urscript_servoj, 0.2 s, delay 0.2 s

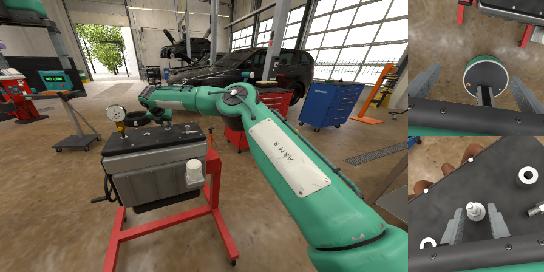R joints 115 -1 -123 48 98 -72 72, 842 -53 45, 51 -25 -82, -44 -90 0, 37. L joints 148 16 -136 50 145 -111 21, 614 237 336, 0 0 -100, 0 -100 0, 110. Torso joints 447. Camera 142 -28 336, 84 -28 -47, -32 -95 0
servoj([2.0098, -0.0221, -2.1461, 0.8296, 1.7032, -1.2634, 1.2603]) # right
rq_move(170) # right
servoj([2.5840, 0.2804, -2.3702, 0.8736, 2.5273, -1.9352, 0.3679]) # left
rq_move(0) # left
set_torso([0.447])

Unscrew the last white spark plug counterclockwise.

servoj([1.9047, -0.1802, -2.1290, 0.5022, 1.6611, -1.4760, 1.4029]) # right
rq_move(255) # right
servoj([2.5849, 0.2808, -2.3700, 0.8742, 2.5275, -1.9355, 0.3691]) # left
